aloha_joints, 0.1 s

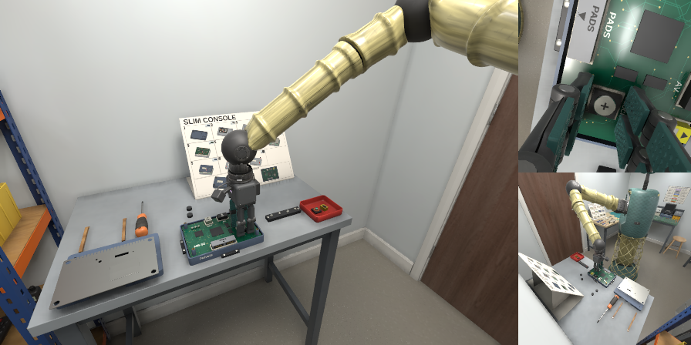R joints 116 43 37 107 101 53 -13, 706 -280 41, -1 -1 -100, 91 -42 0, 34. Torso joints 665. Base. Camera 329 110 472, 57 -70 -44, -77 -63 1
[2.022, 0.746, 0.649, 1.868, 1.758, 0.925, -0.234, 0.30, 0.665, 0.000, 0.000, 0.000]

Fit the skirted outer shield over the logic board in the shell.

[2.021, 0.747, 0.648, 1.869, 1.757, 0.923, -0.234, 0.36, 0.665, 0.000, 0.000, 0.000]
